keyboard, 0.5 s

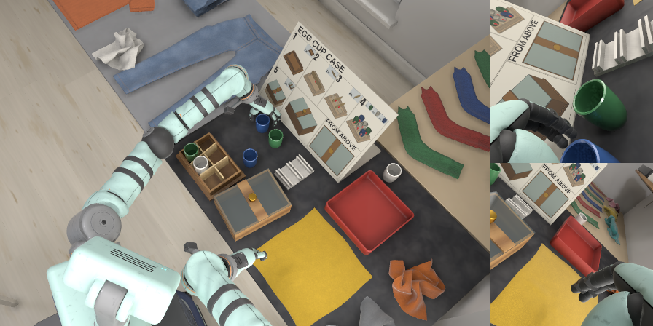R -9 1030 219, 0 100 0, 89 0 46, 81, tips 13 -10 103, 18 89 104, 3 90 105. L 56 1171 718, 0 100 0, -98 0 21, 60, tips 13 -3 105, 18 -76 106, 3 -75 106. Base. Camera 1228, 0 90 43, 100 0 0

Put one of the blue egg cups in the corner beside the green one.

L> x13 thumb 0 -5 0 index 0 4 0 middle 0 7 0
